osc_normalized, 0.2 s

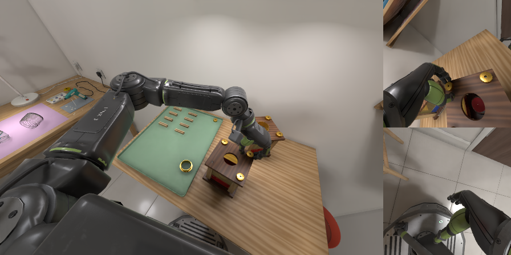R -63 -312 445, 37 52 -77, -38 -67 -64, 96, tips 15 -12 123, 21 106 124, 4 106 125, -13 107 122, -28 104 102. L 391 -97 1016, 0 1 -100, -2 100 1, 31, tips 15 -24 124, 24 -69 125, 7 -70 125, -10 -40 66, -22 -39 59. Base. Head 19 48. Camera 95 25 1424, 63 22 -74, 32 -95 0

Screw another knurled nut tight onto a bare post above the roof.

[0.000, 0.000, 0.000, 0.000, 0.000, 0.000, -1.00, 0.000, 0.000, 0.000, 0.000, 0.000, 0.000, 0.000, 0.000, 0.000, 0.000, 0.000, 0.000, 0.000, 0.000, 0.000, -0.007, 0.001, -0.001, 0.002, 0.008, 0.450, 0.35, 0.000, 0.000, 0.000, 0.000, 0.000, 0.000, 0.000, 0.000, 0.000, 0.000, 0.000, 0.000, 0.000, 0.000, 0.000, 0.000, 0.000, 0.000, 0.000, 0.000]
